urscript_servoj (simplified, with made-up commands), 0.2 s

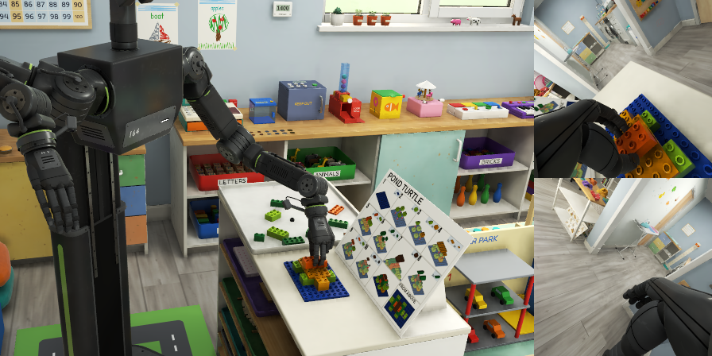R joints 56 139 -60 144 83 -44 46, 278 -442 421, -1 0 -100, 92 -39 -1, 81, tips 13 -10 103, 18 89 104, 3 90 105, -11 90 102, -24 88 86. L joints 13 31 -21 81 58 -55 -43, 502 230 59, 1 -1 -100, -68 73 -1, 26, tips 13 -21 104, 20 -60 105, 6 -60 105, -8 -36 47, -18 -35 43. Torso joints 837. Base. Camera 1013 -1094 910, -42 82 -40, 88 47 5
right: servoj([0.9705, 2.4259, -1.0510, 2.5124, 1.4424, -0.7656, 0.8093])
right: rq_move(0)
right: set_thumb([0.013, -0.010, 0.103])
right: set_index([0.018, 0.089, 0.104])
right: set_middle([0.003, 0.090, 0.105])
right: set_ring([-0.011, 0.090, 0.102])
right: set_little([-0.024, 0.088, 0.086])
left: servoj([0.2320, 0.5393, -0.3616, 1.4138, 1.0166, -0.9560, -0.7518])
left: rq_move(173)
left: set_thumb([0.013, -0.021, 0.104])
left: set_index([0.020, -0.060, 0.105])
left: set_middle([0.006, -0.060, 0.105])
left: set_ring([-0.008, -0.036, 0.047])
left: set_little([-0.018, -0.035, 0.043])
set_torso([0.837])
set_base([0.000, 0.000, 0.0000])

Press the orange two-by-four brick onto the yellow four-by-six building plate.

left: servoj([0.2323, 0.5371, -0.3625, 1.4055, 1.0181, -0.9524, -0.7580])
left: rq_move(219)
left: set_thumb([0.016, -0.048, 0.094])
left: set_index([0.018, -0.046, 0.101])
left: set_middle([0.005, -0.047, 0.100])
left: set_little([-0.018, -0.034, 0.043])
